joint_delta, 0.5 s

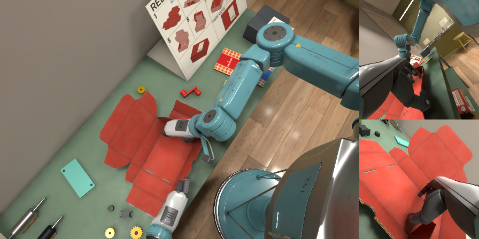R joints 80 30 -88 114 33 -81 79, 506 -59 16, 1 1 -100, 99 15 1, 36, tips 15 12 124, 15 82 125, 6 44 72. L joints 40 49 -41 114 106 -52 -57, 418 87 52, 3 -50 -87, -5 87 -50, 30, tips 16 -16 107, 16 -78 108, 6 -44 74. Torso joints 223. Base. Camera 417 109 770, 13 -29 -95, -91 -42 0

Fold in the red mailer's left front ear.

R491499491495488507502503t501498500i500502500m500500501 L557405505329573394379501t500500500i500500500m500500500 B500500500
